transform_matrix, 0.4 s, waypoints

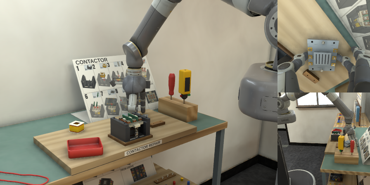R 620 -311 900, 1 0 -100, 31 -95 0, 87, tips 0 -60 176, 30 95 176, 0 49 178, -30 95 176. Base. Camera 102 807 1321, 39 -88 -25, -91 -41 1
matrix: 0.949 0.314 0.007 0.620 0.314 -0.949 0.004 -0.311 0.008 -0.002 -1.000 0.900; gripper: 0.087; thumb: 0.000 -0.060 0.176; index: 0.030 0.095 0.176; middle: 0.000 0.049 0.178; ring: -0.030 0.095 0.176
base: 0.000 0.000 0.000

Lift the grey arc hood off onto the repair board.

matrix: 0.949 0.314 0.006 0.619 0.314 -0.949 0.006 -0.307 0.007 -0.004 -1.000 0.949; gripper: 0.098; thumb: 0.000 -0.068 0.177; index: 0.030 0.099 0.174; middle: 0.000 0.058 0.178; ring: -0.030 0.099 0.175
base: 0.000 0.000 0.001
